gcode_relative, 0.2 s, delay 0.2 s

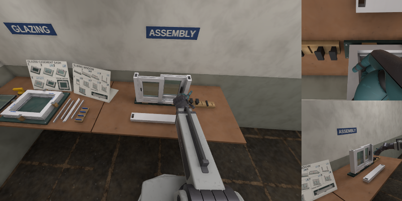R 712 -58 208, 81 -58 -2, 19 29 -94, 45, tips 15 5 123, 15 94 121, 6 36 86, -8 31 78, -18 32 70. Base. Head 5 48. Camera 32 178 873, 67 6 -74, 9 -100 0

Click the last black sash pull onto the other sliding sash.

G91 G1 X-5.0 Y-11.2 Z-12.7 A6.7 B0.2 C-4.3 S50.5
M100 (thumb) 0.3 -5.6 0.7
M100 (index) 0.3 3.7 -1.0
M100 (ring) 0.1 -0.1 0.9
